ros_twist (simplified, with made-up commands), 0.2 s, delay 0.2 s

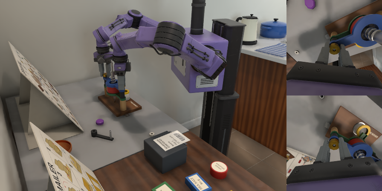R 510 -96 148, 0 0 -100, -89 46 0, 28. L 435 79 148, 1 0 -100, -20 -98 0, 28. Base. Camera 489 1142 613, -13 -89 -44, -99 16 -2

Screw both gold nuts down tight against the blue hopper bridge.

right_twist: {linear: {x: 0.000, y: 0.000, z: 0.000}, angular: {x: 0.00, y: 0.00, z: 0.00}}
right_gripper: {position: 0.000}
left_twist: {linear: {x: 0.000, y: 0.002, z: 0.000}, angular: {x: 0.01, y: 0.00, z: -1.87}}
left_gripper: {position: 0.000}
cmd_vel: {linear: {x: 0.000, y: 0.000}, angular: {z: 0.00}}
